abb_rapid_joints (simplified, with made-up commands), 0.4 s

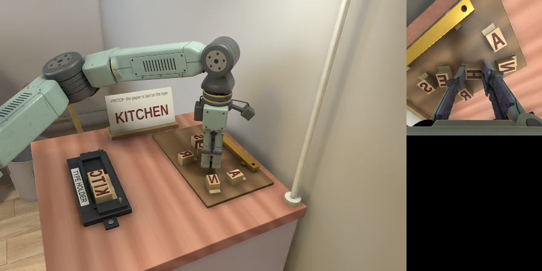R joints -43 107 77 86 74 104 -13, 764 -18 51, 0 0 -100, -55 -84 0, 33. Torso joints 554. Base. Camera 421 -553 495, 43 74 -52, 88 -48 6
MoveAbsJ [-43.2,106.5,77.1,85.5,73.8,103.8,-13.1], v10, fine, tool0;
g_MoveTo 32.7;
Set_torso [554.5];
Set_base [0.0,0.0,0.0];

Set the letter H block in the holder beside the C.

MoveAbsJ [-50.7,108.8,69.6,93.9,68.6,107.9,-7.3], v200, fine, tool0;
g_MoveTo 26.9;
Set_base [-0.2,-0.1,0.0];
